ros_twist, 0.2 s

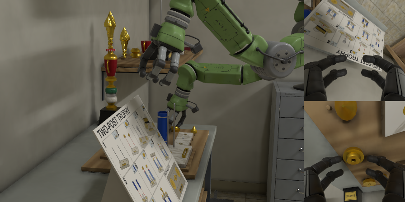R 573 -275 788, 33 -11 -94, 32 95 0, 54, tips 18 -35 134, 18 35 134, -18 35 135, -18 -35 135. L 505 467 1093, 36 20 -91, -50 87 -1, 33, tips 19 25 131, 18 -25 131, -18 -24 130, -18 24 130. Base. Camera 282 1584 1270, 19 -96 -19, -98 -19 0

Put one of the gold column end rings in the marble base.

right_twist: {linear: {x: -0.001, y: -0.001, z: -0.002}, angular: {x: 0.00, y: 0.00, z: 0.00}}
right_gripper: {position: 0.053}
right_thumb: {thumb_x: 0.000, thumb_y: 0.012, thumb_z: -0.008}
right_index: {index_x: 0.000, index_y: -0.012, index_z: -0.005}
right_middle: {middle_x: 0.000, middle_y: -0.014, middle_z: -0.009}
right_ring: {ring_x: 0.000, ring_y: 0.014, ring_z: -0.011}
left_twist: {linear: {x: 0.000, y: 0.000, z: 0.000}, angular: {x: 0.00, y: 0.00, z: 0.00}}
left_gripper: {position: 0.033}
left_thumb: {thumb_x: 0.000, thumb_y: 0.000, thumb_z: 0.000}
left_index: {index_x: 0.000, index_y: 0.000, index_z: 0.000}
left_middle: {middle_x: 0.000, middle_y: 0.000, middle_z: 0.000}
left_ring: {ring_x: 0.000, ring_y: 0.000, ring_z: 0.000}
cmd_vel: {linear: {x: 0.000, y: 0.000}, angular: {z: 0.00}}
